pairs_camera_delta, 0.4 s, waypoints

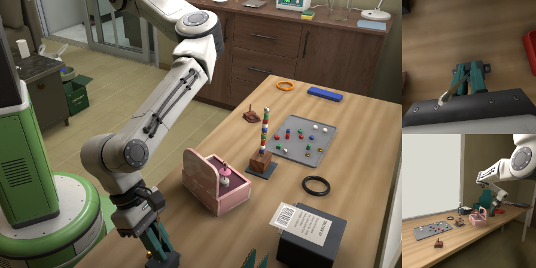R -77 231 698, 41 86 29, -51 48 -71, 13. Base. Camera 1413, 0 -83 -56

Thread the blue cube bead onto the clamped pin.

position x=-1 y=+0 z=+0 grip=+11
